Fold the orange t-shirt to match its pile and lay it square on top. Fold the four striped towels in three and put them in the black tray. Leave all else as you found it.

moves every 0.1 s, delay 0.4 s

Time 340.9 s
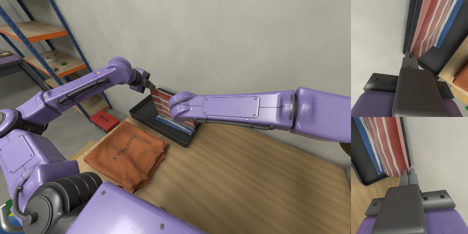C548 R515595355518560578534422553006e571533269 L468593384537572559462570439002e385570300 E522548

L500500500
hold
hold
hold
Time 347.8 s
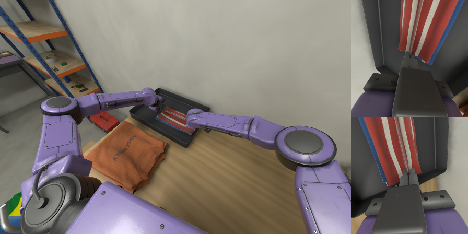C548 R524649370505582557545447572006e574568283 L477648397527586543454551427002e404574319 E522548

R499503497499500501500 L498503497
hold
R500500499
hold
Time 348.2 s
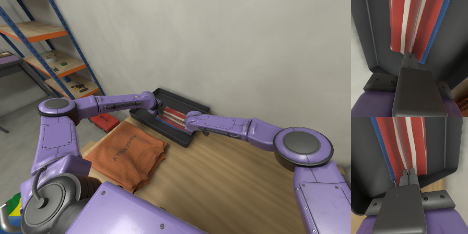C548 R522652366503585553547452574006e574569283 L475651393525588540453548426002e402575317 E522548

hold
hold
R500500500500500500510 L500500500500500501514
R499499499 L499499498
R498499496500500500504 L498499496500500500508
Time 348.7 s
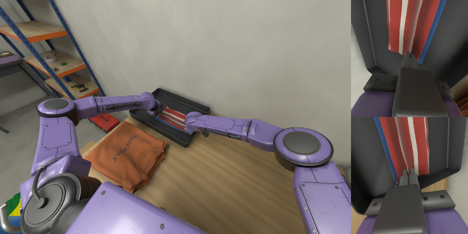C548 R522653365502585553547453574006e574569283 L474652392525588540453547425002e402575317 E522548

R496497493e502500500 L496498493
R495496491e502499500 L494497491
R493494490 L493494489
R493493489 L493492489
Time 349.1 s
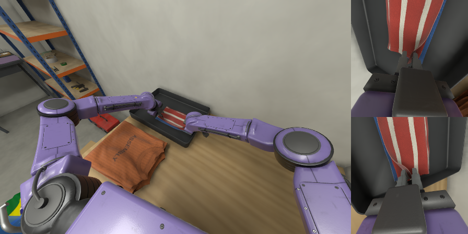C548 R522653365502585553547453574020e574569283 L474652392525588540453547425021e402574317 E522548

R493491489 L494490489
R494489489499500500504 L494489490500500500503
R495487491 L495488491
R495487493500500500504 L496487493499500500504
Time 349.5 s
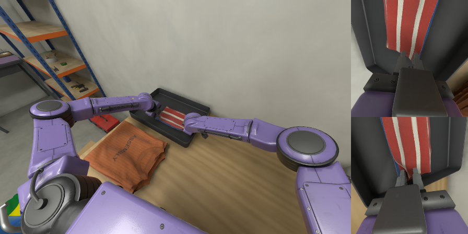C548 R519650361502585553547453574020e575567283 L471650388525588540453548426021e398574314 E522548

R496486494 L496486494
R496486494 L497485494
R497486495 L497486495
R498487496 L498487496
